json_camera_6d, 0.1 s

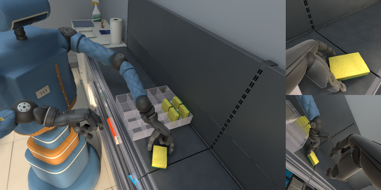R -172 132 600, 50 75 44, 83 -55 0, 16, tips 17 23 124, 26 69 125, 6 43 75, -13 40 67. L 79 247 772, -15 98 14, -99 -13 -11, 54, tips 17 2 123, 28 -94 125, 6 -44 75, -13 -41 67. Camera 697, 9 -76 -64
{"right": {"position": [-0.172, 0.132, 0.600], "rotation": [-0.244, -0.361, 0.900, 0.833, -0.553, 0.005], "gripper": 0.016, "thumb": [0.017, 0.023, 0.124], "index": [0.026, 0.069, 0.125], "middle": [0.006, 0.043, 0.075], "ring": [-0.013, 0.040, 0.067]}, "left": {"position": [0.079, 0.247, 0.772], "rotation": [0.085, 0.153, -0.985, -0.985, -0.133, -0.105], "gripper": 0.054, "thumb": [0.017, 0.002, 0.123], "index": [0.028, -0.094, 0.125], "middle": [0.006, -0.044, 0.075], "ring": [-0.013, -0.041, 0.067]}}

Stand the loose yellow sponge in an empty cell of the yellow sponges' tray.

{"right": {"position": [-0.172, 0.131, 0.601], "rotation": [-0.244, -0.360, 0.900, 0.833, -0.553, 0.005], "gripper": 0.017, "thumb": [0.017, 0.023, 0.123], "index": [0.026, 0.070, 0.125], "middle": [0.006, 0.044, 0.075], "ring": [-0.013, 0.040, 0.067]}, "left": {"position": [0.079, 0.250, 0.774], "rotation": [0.085, 0.153, -0.985, -0.986, -0.132, -0.105], "gripper": 0.055, "thumb": [0.017, 0.002, 0.123], "index": [0.028, -0.095, 0.124], "middle": [0.006, -0.044, 0.074], "ring": [-0.013, -0.041, 0.067]}}
